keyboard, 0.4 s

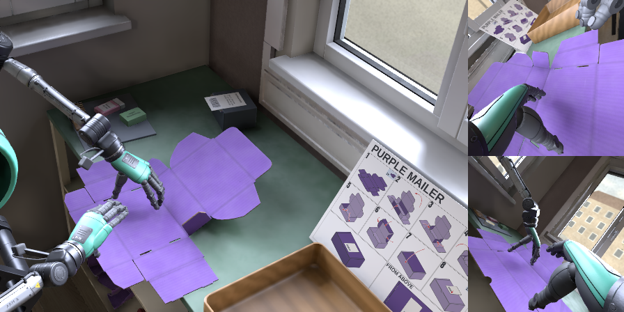R -250 1037 1012, 30 72 63, 30 -70 65, 96, tips 15 -12 123, 21 106 124, 4 106 125, -12 107 122, -27 102 104. L -205 1106 1192, -1 100 0, -97 0 24, 96, tips 15 12 123, 21 -106 124, 4 -106 125, -13 -107 122, -28 -104 102. Base. Camera 1141, 3 62 78, 100 -5 0

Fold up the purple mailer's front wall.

R> a33 f20 w3 i6 q5 l3 L> d4 w4 e17
